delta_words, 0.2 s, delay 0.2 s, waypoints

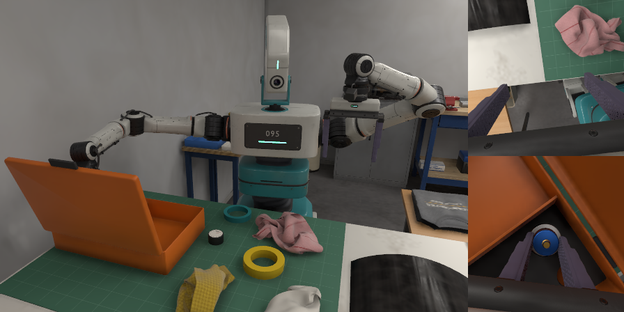R -426 583 907, 11 97 -21, -90 1 -44, 41. L 336 348 948, 0 100 0, -95 0 32, 126. Base. Camera 629, 0 34 94, 100 1 0

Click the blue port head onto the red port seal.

R left 4 down 4 tipaway 0 close 10 L left 1 near 1 tipaway 0 B500500500
